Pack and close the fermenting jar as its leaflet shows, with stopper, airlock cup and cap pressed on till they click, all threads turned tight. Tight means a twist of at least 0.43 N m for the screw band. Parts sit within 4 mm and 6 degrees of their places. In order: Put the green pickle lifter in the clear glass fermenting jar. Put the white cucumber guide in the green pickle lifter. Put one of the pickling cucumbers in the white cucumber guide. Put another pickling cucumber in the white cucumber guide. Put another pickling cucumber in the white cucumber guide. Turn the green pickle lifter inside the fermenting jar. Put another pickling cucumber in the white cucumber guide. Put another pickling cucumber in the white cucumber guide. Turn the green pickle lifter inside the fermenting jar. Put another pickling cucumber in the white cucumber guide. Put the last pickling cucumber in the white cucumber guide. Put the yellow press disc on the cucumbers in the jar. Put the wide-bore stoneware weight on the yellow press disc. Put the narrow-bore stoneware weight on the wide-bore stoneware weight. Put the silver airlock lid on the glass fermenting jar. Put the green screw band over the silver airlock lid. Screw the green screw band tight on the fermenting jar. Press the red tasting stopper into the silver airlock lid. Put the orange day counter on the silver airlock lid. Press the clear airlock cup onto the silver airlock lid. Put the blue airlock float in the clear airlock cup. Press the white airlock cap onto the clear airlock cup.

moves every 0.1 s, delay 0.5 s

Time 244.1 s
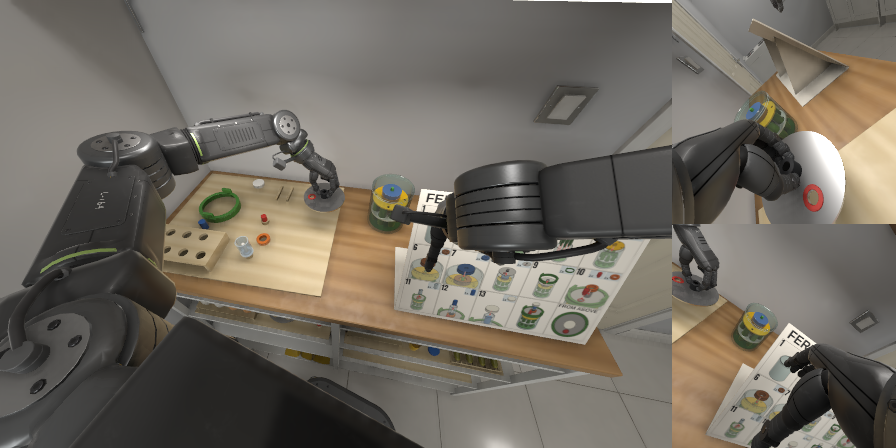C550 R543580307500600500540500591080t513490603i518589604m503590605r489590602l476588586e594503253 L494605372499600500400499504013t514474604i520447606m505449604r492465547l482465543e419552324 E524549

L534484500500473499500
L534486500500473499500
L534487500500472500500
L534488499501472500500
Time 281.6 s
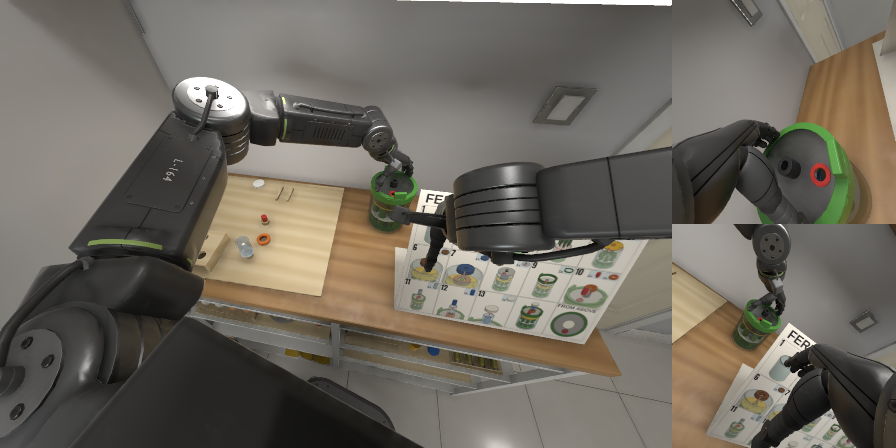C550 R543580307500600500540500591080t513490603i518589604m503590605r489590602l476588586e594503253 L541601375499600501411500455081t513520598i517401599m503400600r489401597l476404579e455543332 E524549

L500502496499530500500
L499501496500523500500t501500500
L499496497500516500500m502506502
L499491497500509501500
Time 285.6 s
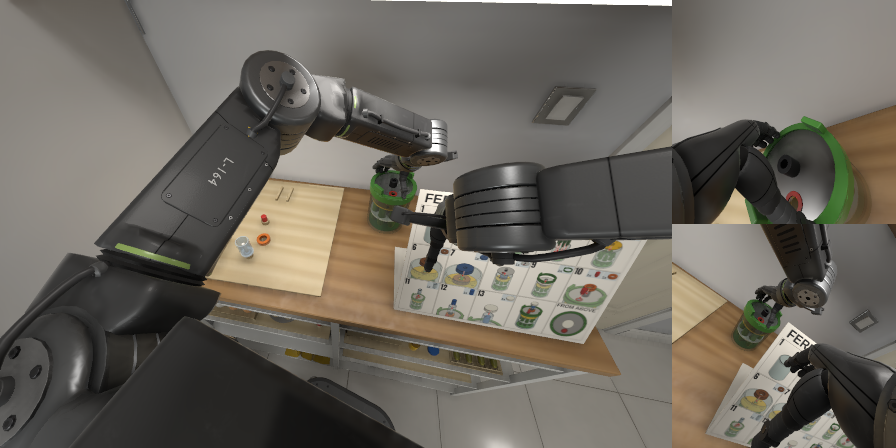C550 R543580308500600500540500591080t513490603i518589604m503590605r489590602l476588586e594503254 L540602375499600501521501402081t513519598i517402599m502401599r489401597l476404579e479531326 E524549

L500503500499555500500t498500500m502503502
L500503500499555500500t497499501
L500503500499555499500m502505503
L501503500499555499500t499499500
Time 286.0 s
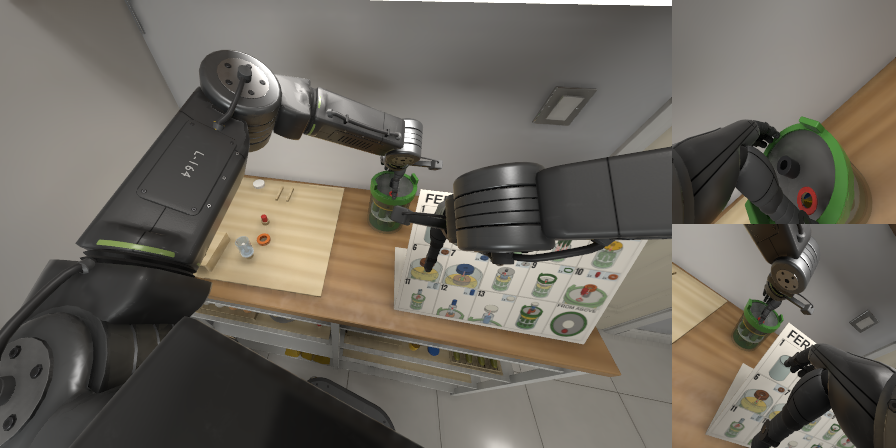C550 R543580308500600500540500591080t513490603i518589604m503590605r489590602l476588586e594503254 L541602375499600501475501403081t516520598i517402599m502400599r489401597l476404579e468532329 E524549

L501503500499556500500m502506503
L501503500499555500500
L501503499499549500500m501506502
L501504498498542500500
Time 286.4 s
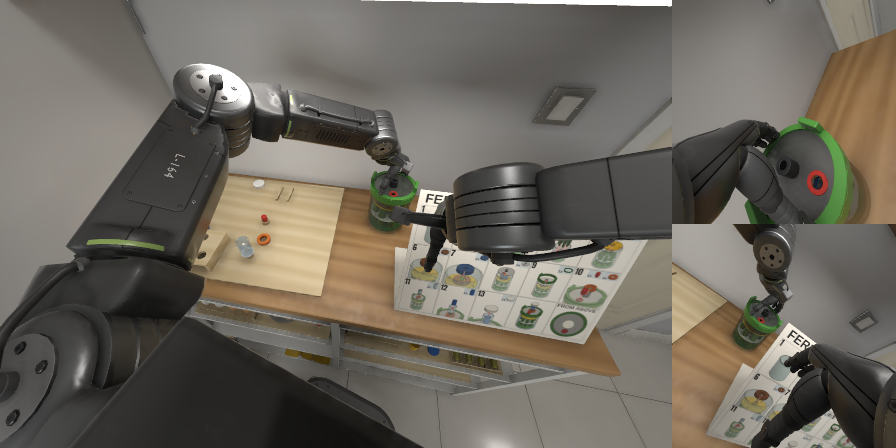C550 R543580308500600500540500591080t513490603i518589604m503590605r489590602l476588586e594503254 L541602375499600501426500433081t513520598i517402599m503399599r489401597l476404579e458536331 E524549

L500503497499533500500
L500502496499525501500
L499497497500517501500t501500500m502505503
L499491497500509502500m502506503
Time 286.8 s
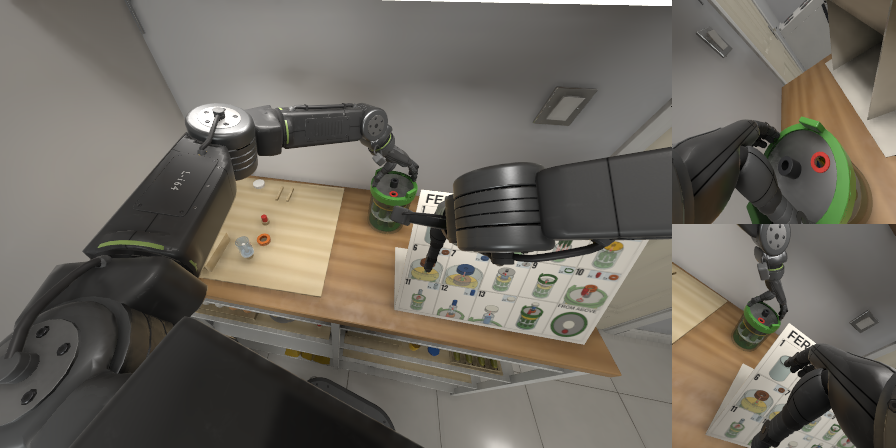C550 R543580307500600500540500591080t513490603i518589604m503590605r489590602l476588586e594503253 L541602376500600501401500490081t513519598i517402599m504400600r489401597l476404579e458551333 E524549

L499484498500502501500t500500501e506490500
L499479498500495501500t499500500m501503501e498485500
L499482498500483501500m499497498e487483502
L499488498500470501500m499496498e476483502
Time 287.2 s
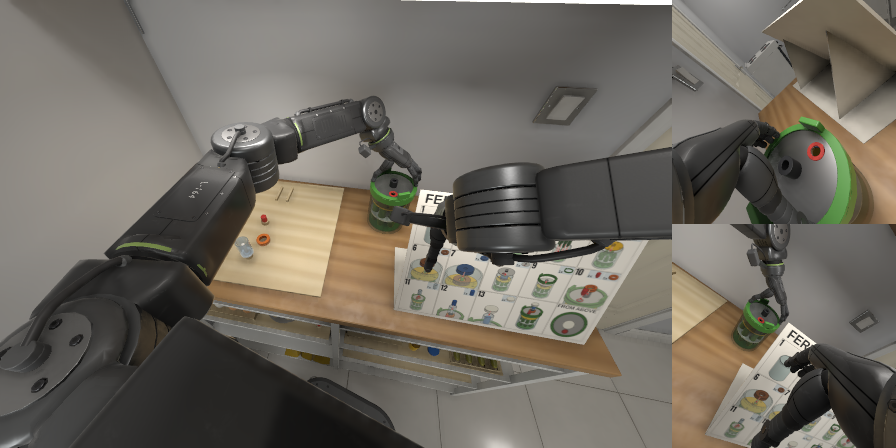C550 R543580307500600500540500591080t513490603i518589604m503590605r489590602l476588586e594503253 L541602375501600500402501518081t513519598i517402599m503401600r489401597l476404579e463555332 E524549

L498494499500454500500m499496498e469475501
L498497498500441499500
L498498497500433499500
L499499496500430498500
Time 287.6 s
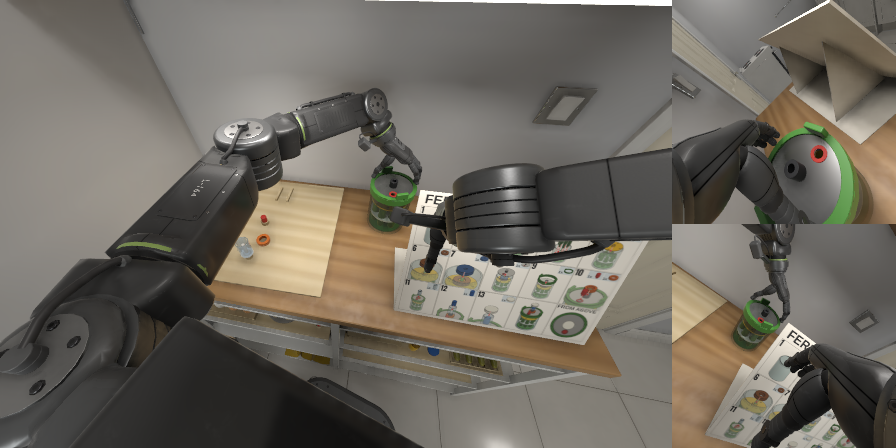C550 R543581307500600500540500591080t513490603i518589604m503590605r489590602l476588586e594503253 L541597375500600500402500517081t513519598i517402599m505405602r489401597l476404579e464552332 E524549

L499499496500429498500
L499499497501428498500e535462487
L499498498502427499500
L499497499502426500500
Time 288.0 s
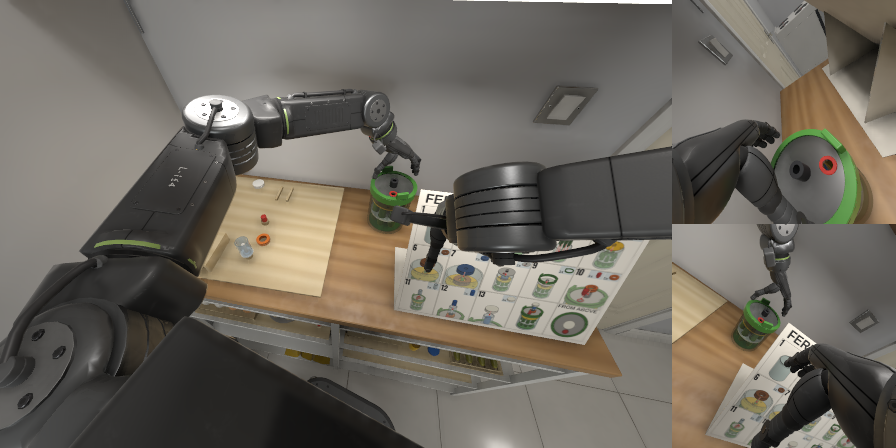C550 R543580307500600500540500591080t513490603i518589604m503590605r489590602l476588586e594503253 L541596375498600500407498463081t513519598i517402599m504402600r489401597l476404579e455541332 E524549

L500497499503426500500
L500497498502427501500
L500499497502434501500e561514484
L500500496501445501500e560508478
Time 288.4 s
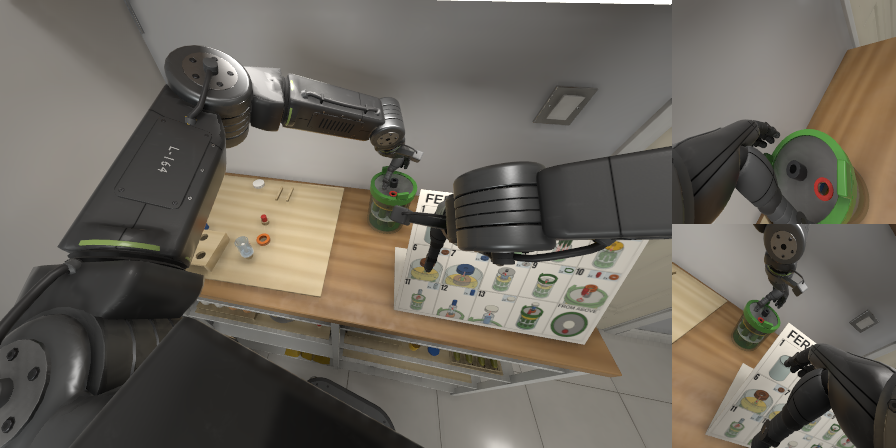C550 R543580307500600500540500591080t513490603i518589604m503590605r489590602l476588586e594503253 L540596374499600498449498414081t513519598i517402599m504402600r489401597l476404579e459531329 E524549

L501499495500463501500e546503480
L501498496500479501500
hold
hold
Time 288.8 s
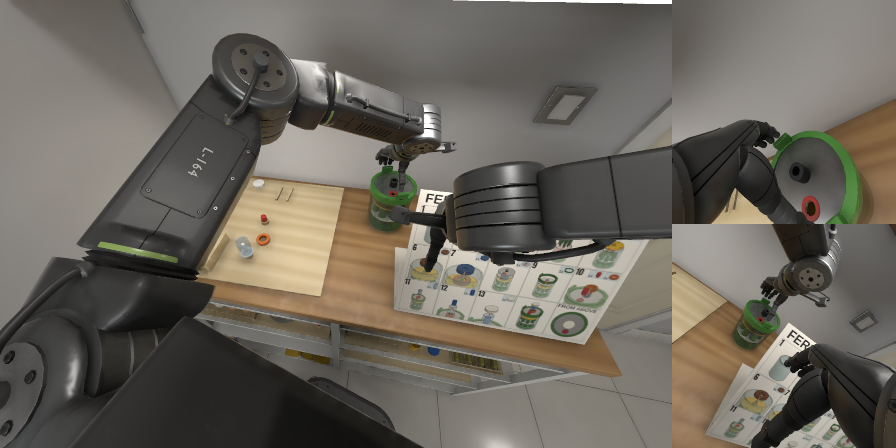C550 R543580307500600500540500591080t513490603i518589604m503590605r489590602l476588586e594503253 L540596375501600499532499405081t513519598i517402599m504402600r489401597l476404579e479529325 E524549

L499500499500499500500
hold
L499499498500501500500
L499499498500508500500
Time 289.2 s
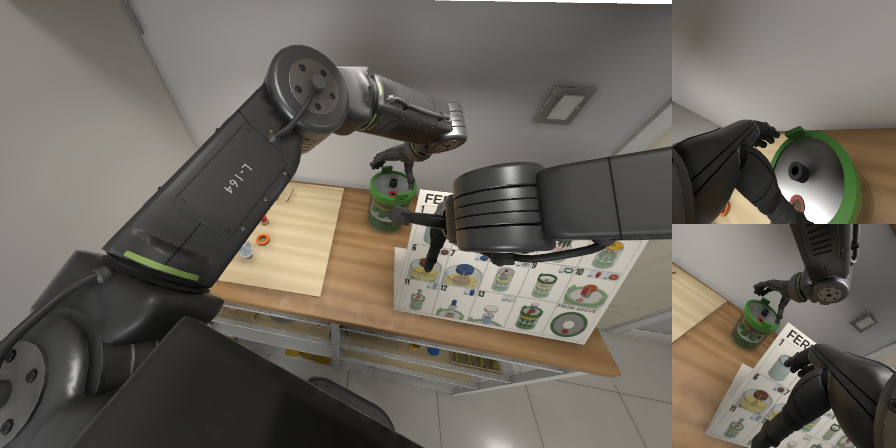C550 R543580307500600500540500591080t513490603i518589604m503590605r489590602l476588586e593503253 L540596374500600500559500419081t513519598i517402599m504402600r489401597l476404579e489530320 E524549

L499499499500514500500
L499499500500518500500
L499499500500520500500
L499500500500531500500e469497512
L499500500500544499500e451505521
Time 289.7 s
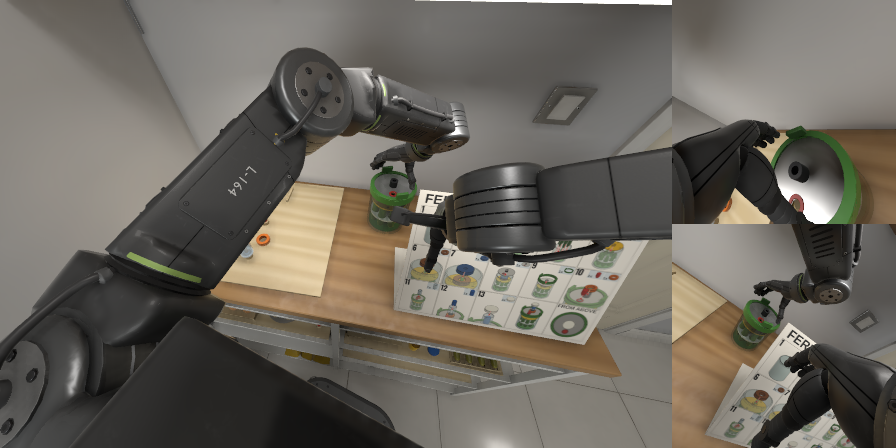C550 R543580307500600500540500591080t513490603i518589604m503590605r489590602l476588586e593503253 L540596374500600500560500420081t513519598i517402599m504402600r489401597l476404579e490529320 E524549

L499499500500556499500
L499498500500562499500
L499498500500564499500
L499498499500565499500
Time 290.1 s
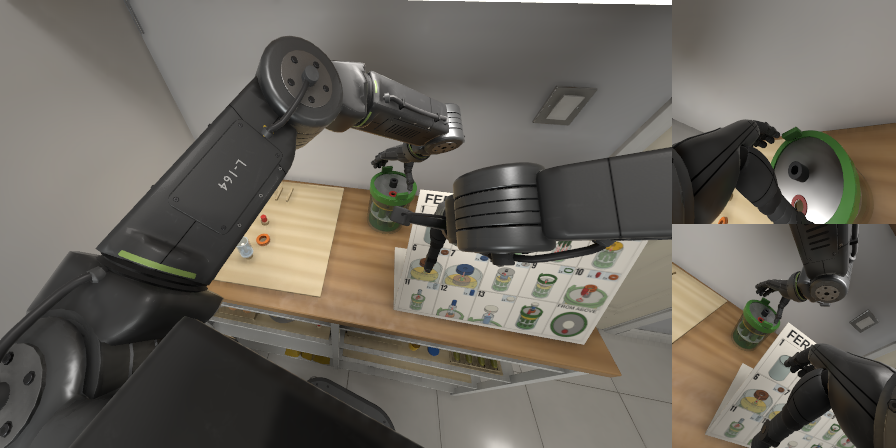C550 R543580307500600500540500591080t513490603i518589604m503590605r489590602l476588586e594503253 L540596374499600500547500412081t513519598i517402599m504402600r489401597l476404579e487527321 E524549

L500498500500565499500
L500498500500564498500
L500499501501557498500
L500500501501548498500
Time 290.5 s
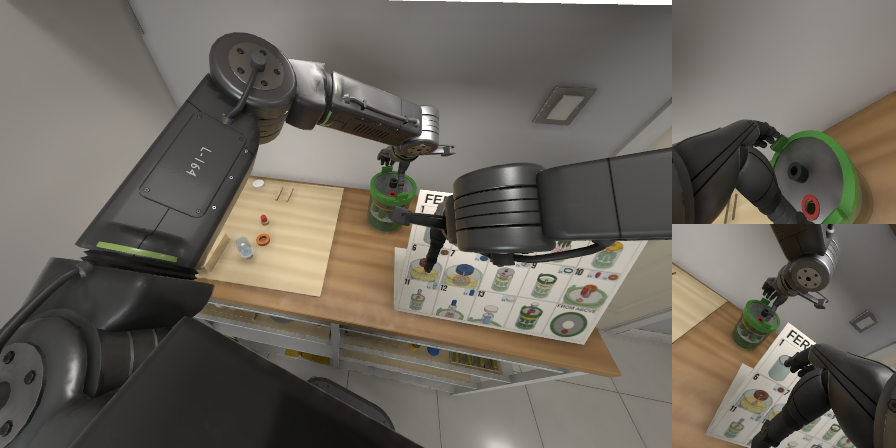C550 R543581307500600500540500591080t513490603i518589604m503590605r489590602l476588586e594503253 L541596375499600499489499401081t513519598i517402599m504402600r489401597l476404579e468529327 E524549

L500507501501533498500
L500515500
L500519499
L500517499
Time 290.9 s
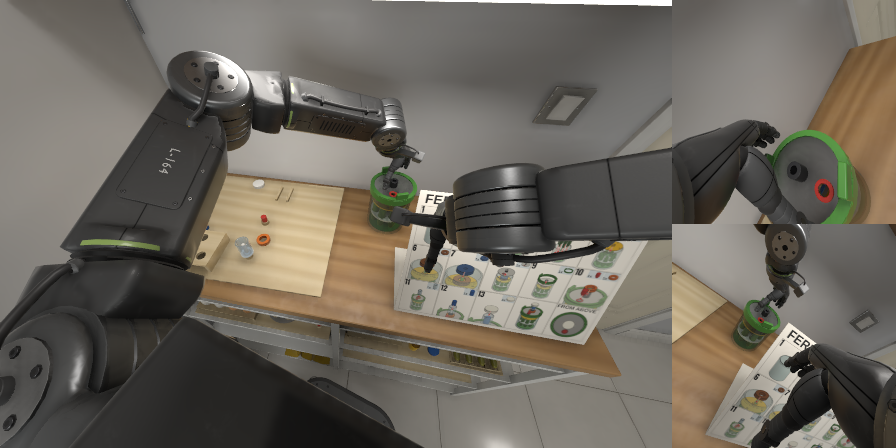C550 R543581307500600500540500591080t513490603i518589604m503590605r489590602l476588586e594503253 L541596374498600499429498430081t513519598i517402599m504402600r489401597l476404579e456536331 E524549

L500512499500504500500e505508501
L500507499500508500500
L500504498500514500500
L500503498500519500500
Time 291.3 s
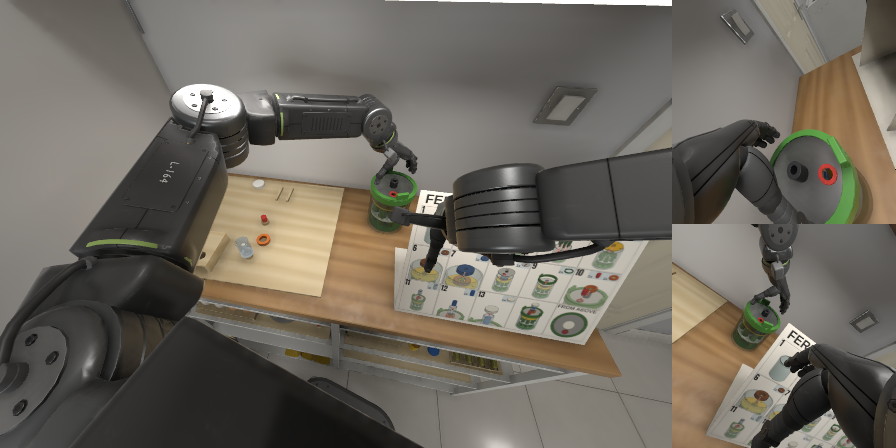C550 R543581307500600500540500591080t513490603i518589604m503590605r489590602l476588586e594503253 L541599375500600500409500459081t513519598i517402599m504402600r489401597l476404579e454544332 E524549

L501503498499522501500
L501503498499522501500t501500500
L501503498499520501500
L500502498499517501500
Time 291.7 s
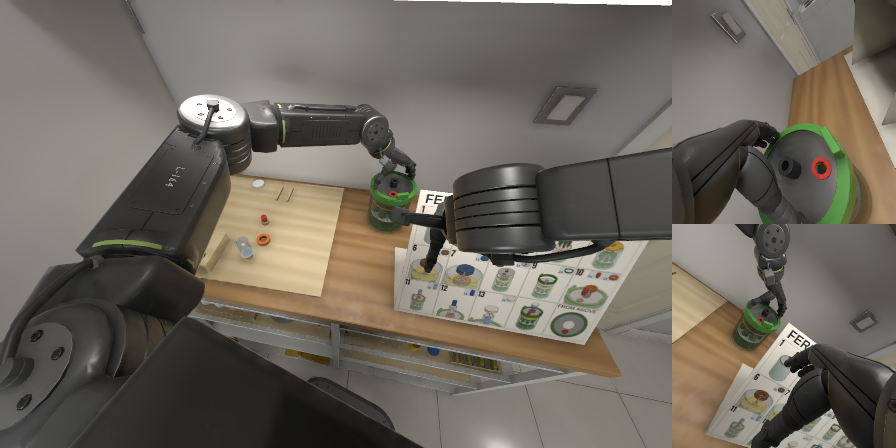C550 R543580307500600500540500591080t513490603i518589604m503590605r489590602l476588586e594503253 L541602375500600500407500462081t513519598i517402599m503401600r489401597l476404579e454545332 E524549

L500497498500512501500m502501501
L501491497
L501484498500501501500t500501500
L500478498500495501500t499500500
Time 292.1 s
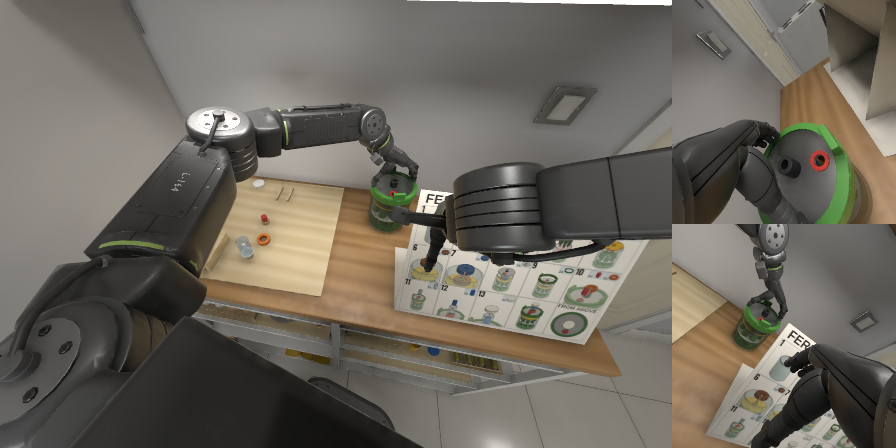C550 R543580307500600500540500591080t513490603i518589604m503590605r489590602l476588586e594503253 L541602375501600500401501484081t513519598i517402599m502401599r489401597l476404579e457551333 E524549

L499481498500483501500m499500500e493480499
L498488498500471500500e489474499
L499494498500456500500
L498498498500445500500
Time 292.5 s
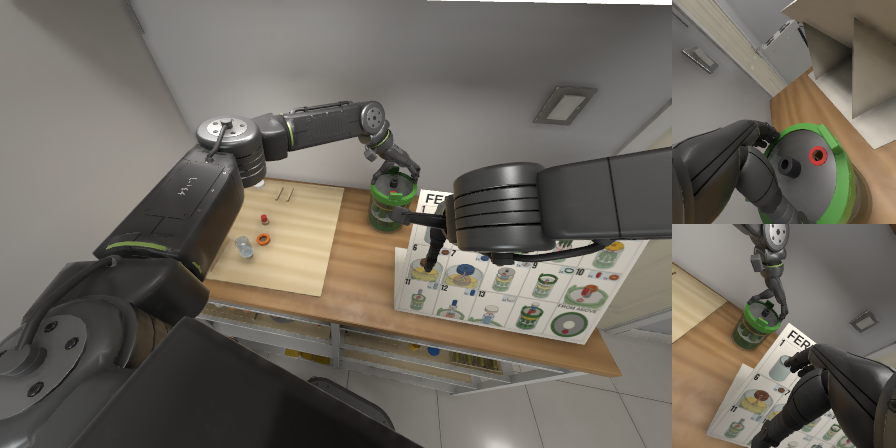C550 R543580307500600500540500591080t513490603i518589604m503590605r489590602l476588586e594503253 L541601375501600500400501497081t513519598i517402599m504402600r489401597l476404579e458552332 E524549

L498499497500437499500
L499499497500434499500
L499498498501432499500e534467489
L500498498501432499500
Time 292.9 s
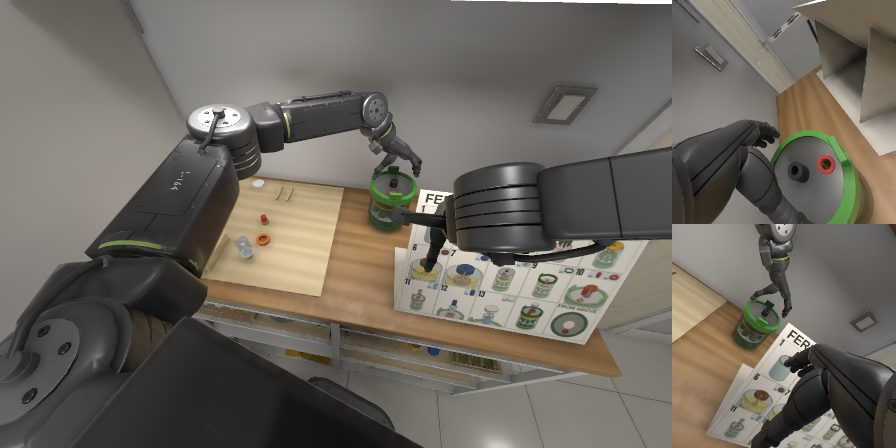C550 R543580307500600500540500591080t513490603i518589604m503590605r489590602l476588586e594503253 L541596375499600500402499478081t512519598i517402599m503402600r489401597l476404579e455544332 E524549

L500498499502431500500
L500498499502432500500e556495487
L500498498502438501500
L500498497502448501500e550504486
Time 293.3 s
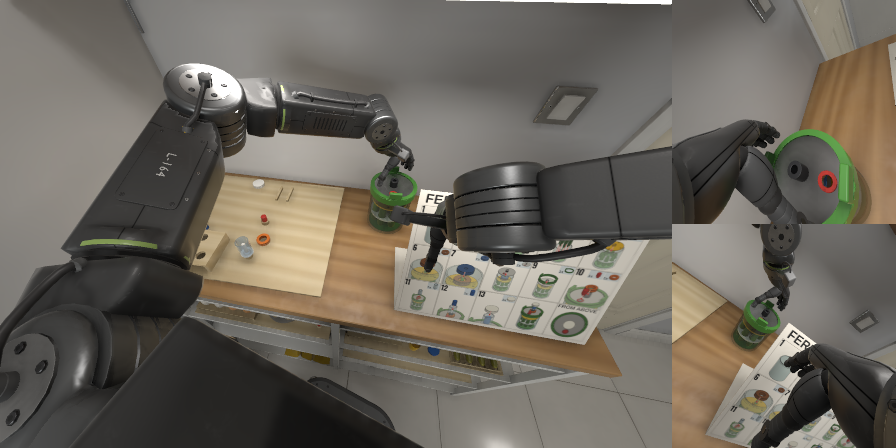C550 R543580307500600500540500591080t513490603i518589604m503590605r489590602l476588586e594503253 L540596375499600498435498424081t512519598i517402599m503402600r489401597l476404579e459532330 E524549

L500499496501465501500
hold
hold
L499499498500497500500
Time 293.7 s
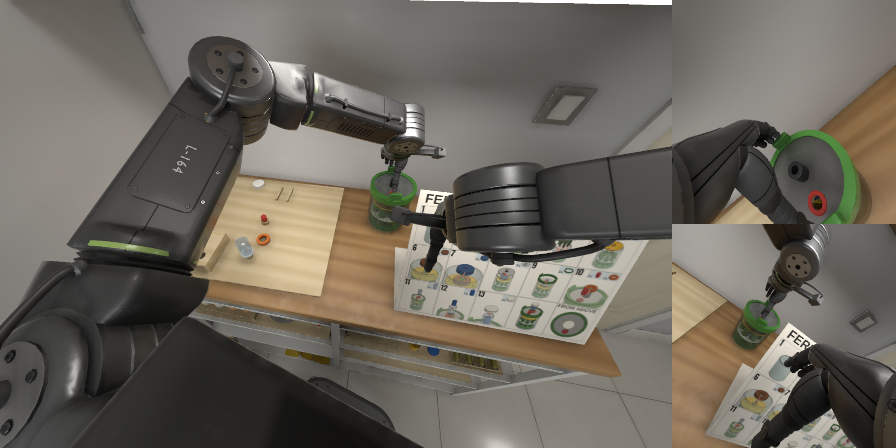C550 R543580307500600500540500591080t513490603i518589604m503590605r489590602l476588586e594503253 L540596375501600499501499400081t512519598i517402599m503402600r489401597l476404579e474529326 E524549

hold
hold
L499508499
L499516499
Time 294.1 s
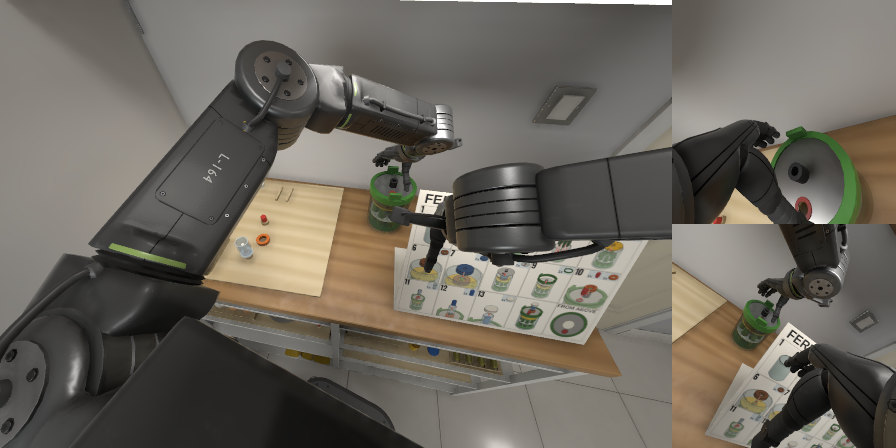C550 R543580307500600500540500591080t513490603i518589604m503590605r489590602l476588586e593503253 L540596375500600500537500407081t512519598i517402599m503402600r489401597l476404579e481529324 E524549

L499520499
L499517499500501500500
L499512499500505500500
L499507498500510500500e496500502
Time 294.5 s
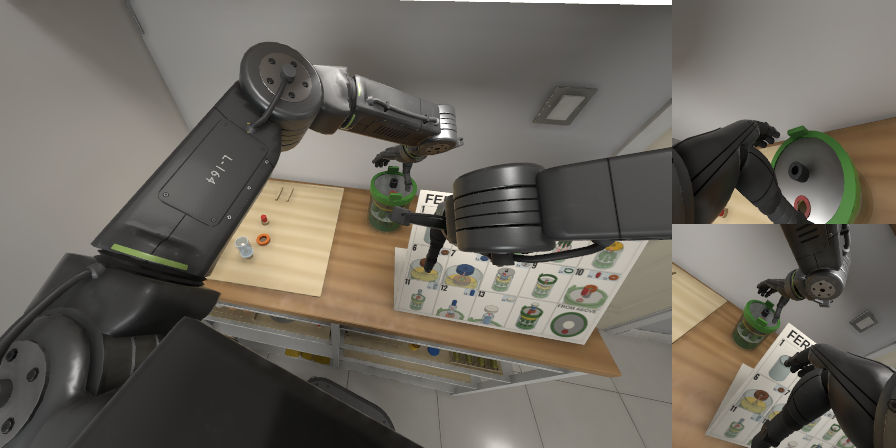C550 R543580307500600500540500591080t513490603i518589604m503590605r489590602l476588586e594503253 L540596374500600500539500408081t512519598i517402599m503402600r489401597l476404579e482530324 E524549

L499504498500515500500
L499504499500519500500e484501506
L499503501499524500500m502501501e477504509
L500503501499529500500
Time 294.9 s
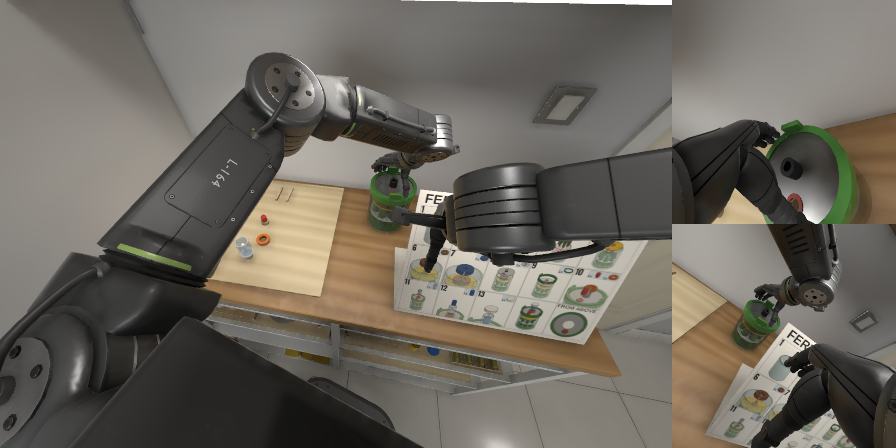C550 R543580307500600500540500591080t513490603i518589604m503590605r489590602l476588586e594503253 L540601374500600500539500408081t512519598i517402599m503402600r489401597l476404579e482533324 E524549

L500502501499535500500t501500500
L500503500499540499500
L500502500498540499500m502501502
L500503500498537499500
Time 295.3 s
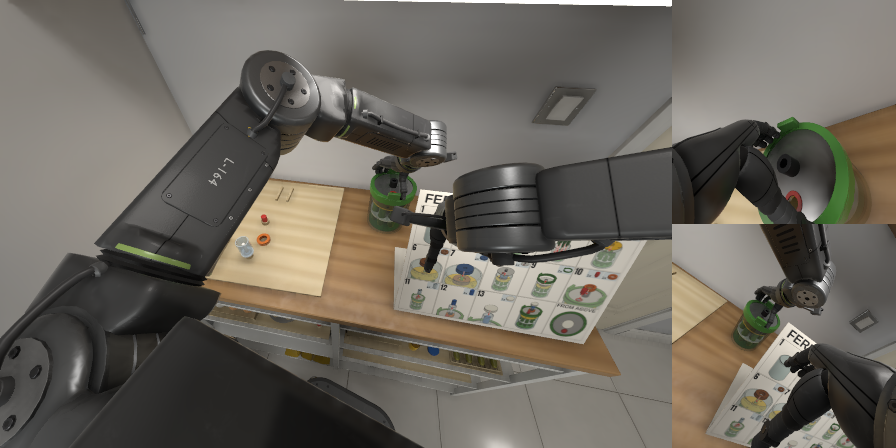C550 R543580307500600500540500591080t513490603i518589604m503590605r489590602l476588586e594503254 L540602375500600501528501404081t512519598i517402599m502400599r489401597l476404579e480532326 E524549

L500505500499532500500m503502502e478506505
L500508500499527500500t501501501
L500511499499523500500m504503502
L500512499498519500500t499500500
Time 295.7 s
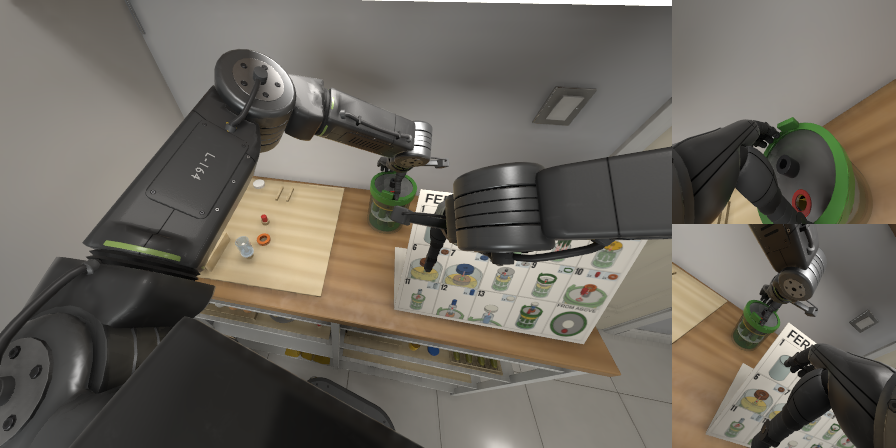C550 R543580308500600500540500591080t513490603i518589604m503590605r489590602l476588586e594503254 L541602375499600501489501401081t512519598i517402599m502400599r489401597l476404579e469532329 E524549

L500513499498514500500
Lt496498500i502500500m504504502
Lt494498500m505504502
L501512498t495498500i502499500
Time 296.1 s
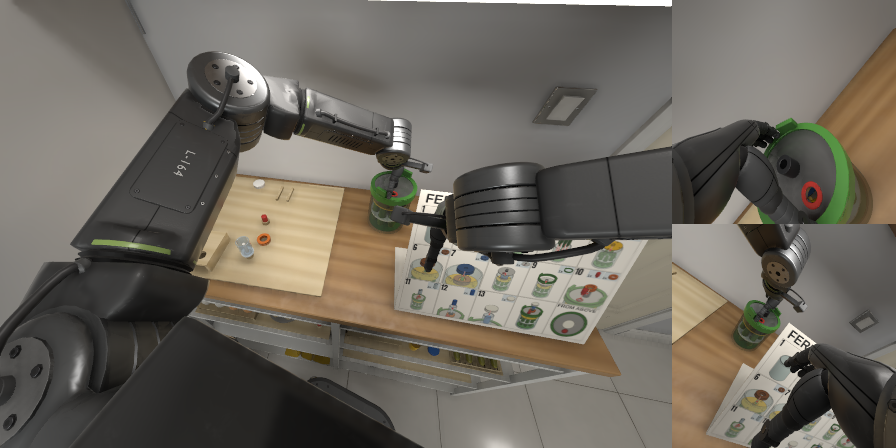C550 R543580308500600500540500591080t513490603i518589604m503590605r489590602l476588586e594503254 L541602375500600502460502408081t514520598i517402599m503400600r489401597l476404579e464533330 E524549

Lt494498500i503499500m505505502
Lt493498500m505505503
Lm506505503
L501512498498505502500t493498501m506506504
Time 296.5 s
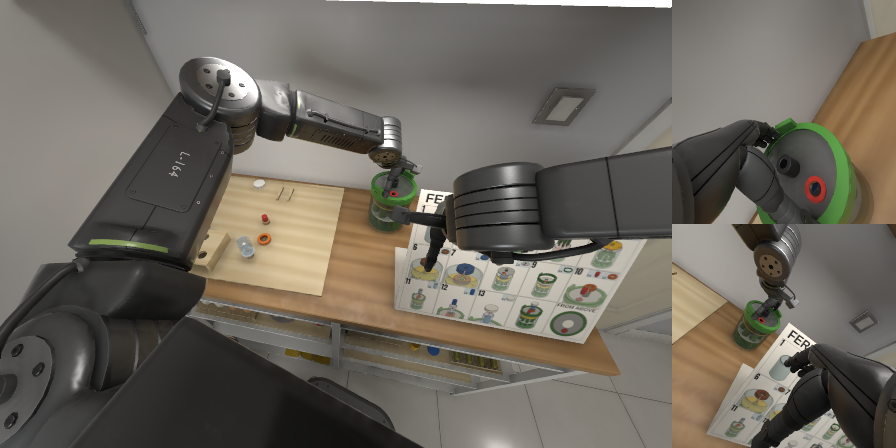C549 R543580308500600500540500591080t513490603i518589604m503590605r489590602l476588586e594503254 L541603376501600502447503415081t517521598i516402599m502400599r489401597l476404579e461534331 E524549

L500512499498507502500
L501512499498510501500m505507504
L500512499498510501500i503501500
Lt495498500m505508504
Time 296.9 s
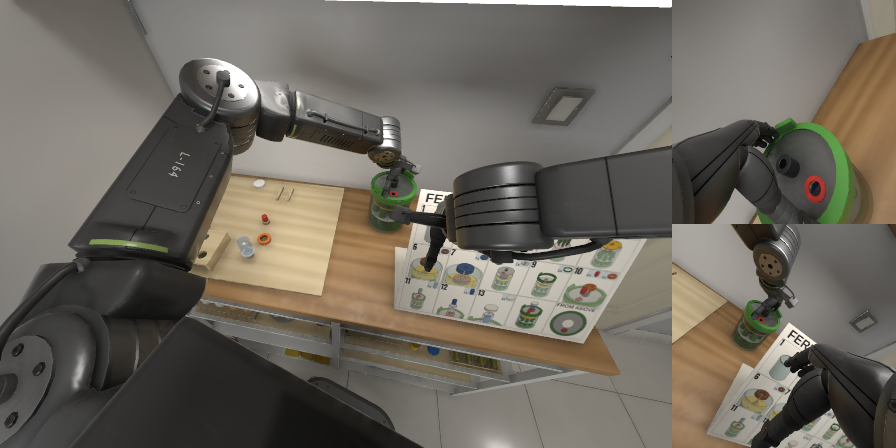C549 R543580308500600500540500591080t513490603i518589604m503590605r489590602l476588586e594504255 L541603376501600502446502416081t516520597i517401599m502400599r489401597l476404579e461535331 E524549

Lt496498501
hold
L501512498t496498501m506508504
Li502499500
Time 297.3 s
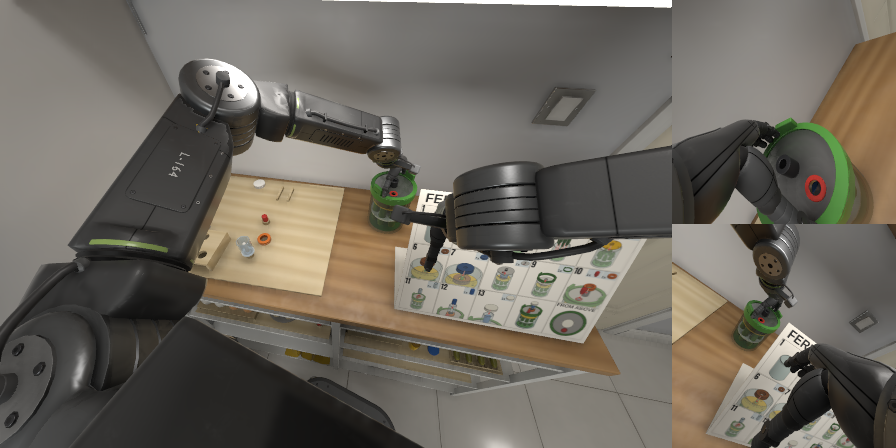C549 R543580308500600500540500591080t513490603i518589604m503590605r489590602l476588586e594504255 L541603376501600502443502418081t515520598i517401599m503400599r489401597l476404579e461535332 E524549

Lt497497501m506509504
hold
L501510497497499502500i502499500
L501508497497494502500
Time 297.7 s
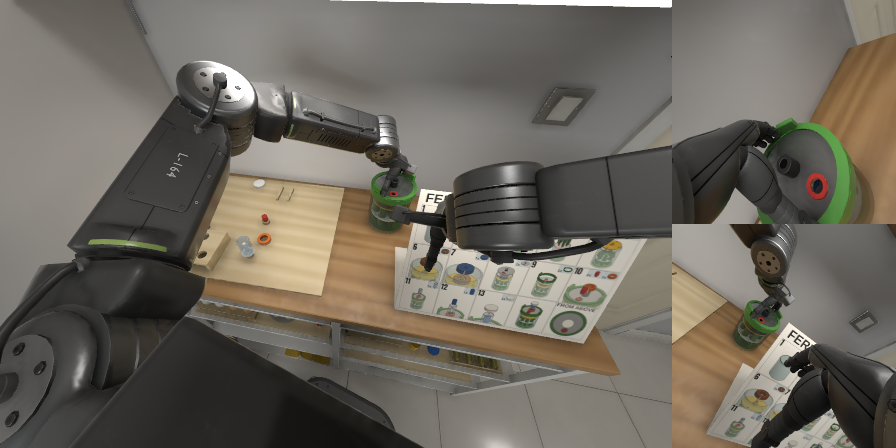C549 R543580308500600500540500591080t513490603i518589604m503590605r489590602l476588586e595503255 L541603377502600502440503420081t517520598i518403599m503400600r489401597l476404579e460535332 E524549

L501504497498492502500t497497501m505510504
L501499497498492501500
L501492498498493501500t501498501i499500500e506491497
L500484497498493501500t503498501i498500500m502511504
L499476497498494501500t502500501
L499471497499495501500t499501500m499501500
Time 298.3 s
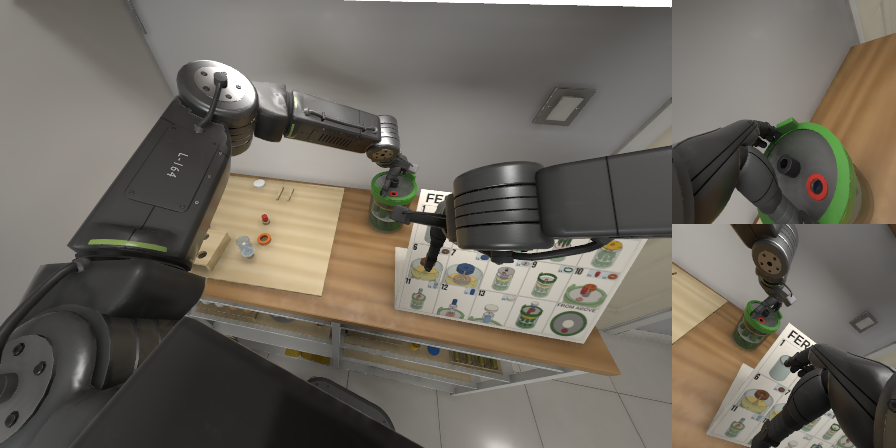C550 R543580308500600500540500591080t513490603i518589604m503590605r489590602l476588586e594503254 L541602376501600502444502417081t514520598i520402599m506399600r489401597l476404579e460535331 E524549

L499477497t497502500i499500500m498494498
L499486498m498492497
L500494499m498494497
Lm497497498
